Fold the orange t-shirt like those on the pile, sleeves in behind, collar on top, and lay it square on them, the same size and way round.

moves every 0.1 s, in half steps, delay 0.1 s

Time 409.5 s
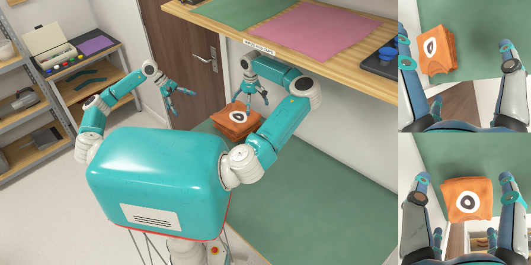C543 R529721523495600507403494522126t500427623i573500623m500573623r427500623e568667457 L452720534553582479462500407126t500573623i596500609m500428623r404500609e361703520

R521486466503502503500 L491490495501500502500
R521486469 L492492494501500502500
R519488473e517490470 L495492494501498502500
R515490477501500502500 L493494495500498503500
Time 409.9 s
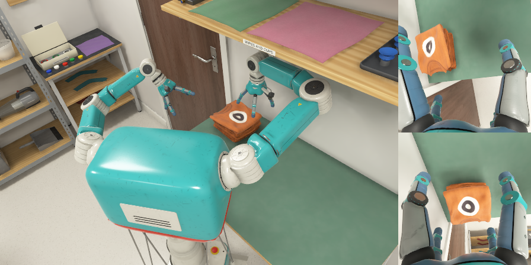C543 R534719516494600508403492523126t500427623i573500623m500573623r427500623e573665449 L450718534552583480463501407126t500573623i596500609m500428623r404500609e360702520

R507494486 L495494497501500502500
R502496493
hold
hold
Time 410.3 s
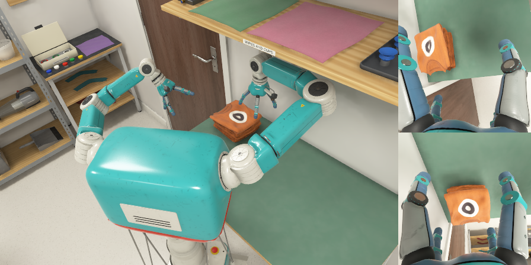C543 R534718515494599509403492523126t500427623i573500623m500573623r427500623e574665447 L450718533552583480463501407126t500573623i596500609m500428623r404500609e360701520

L500498497
hold
hold
hold
hold
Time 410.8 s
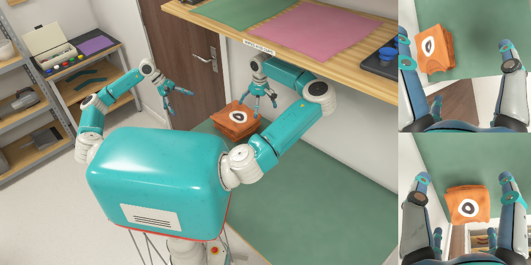C543 R534718515494599509403492523126t500427623i573500623m500573623r427500623e574665447 L450718533552583480463501407126t500573623i596500609m500428623r404500609e360701520

hold
hold
hold
hold
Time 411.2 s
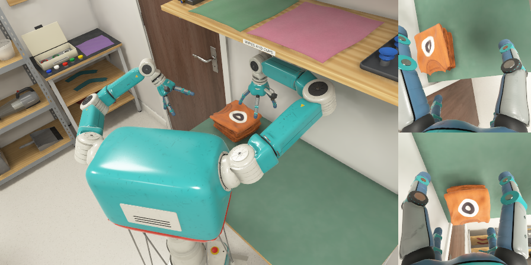C543 R534718515494599509403492523126t500427623i573500623m500573623r427500623e574665447 L450718533552583480463501407126t500573623i596500609m500428623r404500609e360701520

hold
hold
hold
hold
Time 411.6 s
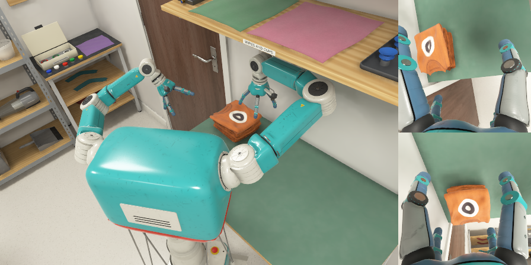C543 R534718515494599509403492523126t500427623i573500623m500573623r427500623e574665447 L450718533552583480463501407126t500573623i596500609m500428623r404500609e360701520

done
